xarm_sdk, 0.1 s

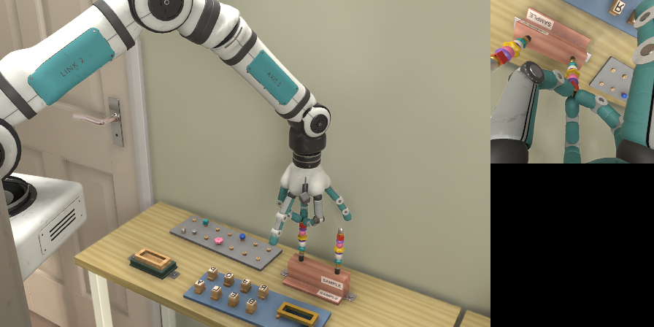R 486 -440 154, 0 0 -100, 70 71 0, 7, tips 0 -11 132, 97 -31 141, 7 9 133, -7 10 132, -97 -32 141. Base. Camera -585 -613 832, 86 25 -44, 28 -96 0
arm.set_servo_cartesian([485.8, -440.1, 153.8, 179.9, 0.3, 135.3])
arm.set_gripper_position(39)
arm.move_thumb(0.0, -10.9, 132.0)
arm.move_index(97.4, -31.5, 140.7)
arm.move_middle(7.1, 9.2, 132.7)
arm.move_ring(-7.3, 10.0, 132.1)
arm.move_little(-97.3, -31.9, 140.7)
base.move(0.0, 0.0, 0.0)

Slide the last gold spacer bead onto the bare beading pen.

arm.set_servo_cartesian([485.8, -440.1, 153.5, 179.9, 0.3, 135.3])
arm.set_gripper_position(0)
arm.move_thumb(0.0, -8.9, 130.9)
arm.move_index(97.3, -31.2, 140.5)
arm.move_middle(5.5, 7.9, 130.7)
arm.move_ring(-6.1, 8.2, 130.9)
arm.move_little(-97.1, -31.9, 140.8)
base.move(-0.2, 0.2, 0.0)
